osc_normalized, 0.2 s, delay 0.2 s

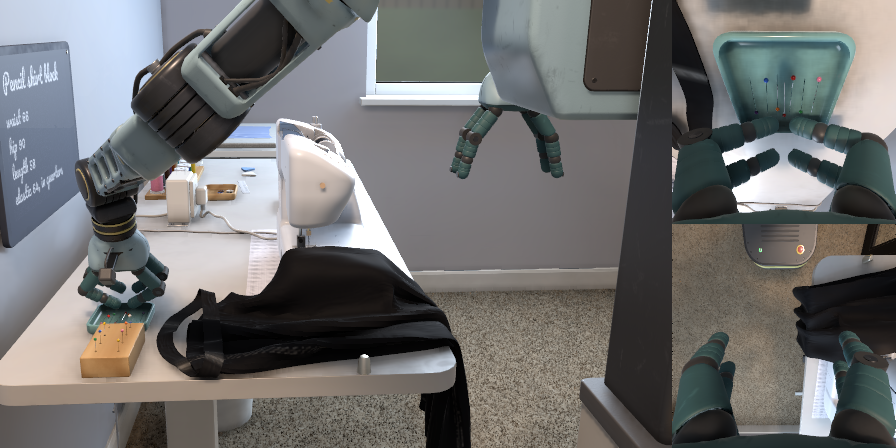R 410 22 241, 0 0 -100, 0 100 0, 112, tips 19 -66 131, 19 66 131, -19 66 131, -19 -66 131. L 495 570 13, 30 0 -95, 0 100 0, 9, tips 19 12 110, 19 -12 110, -19 -12 109, -19 12 109. Camera -519 335 425, 96 -8 -27, -8 -100 1

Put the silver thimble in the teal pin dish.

[0.000, 0.000, 0.000, 0.000, 0.000, 0.000, -1.00, 0.000, 0.000, 0.000, 0.000, 0.000, 0.000, 0.000, 0.000, 0.000, 0.000, 0.000, 0.000, -0.085, -0.123, 0.137, -0.002, 0.001, -0.116, 0.46, 0.000, 0.000, 0.000, 0.000, 0.000, 0.000, 0.000, 0.000, 0.000, 0.000, 0.000, 0.000]
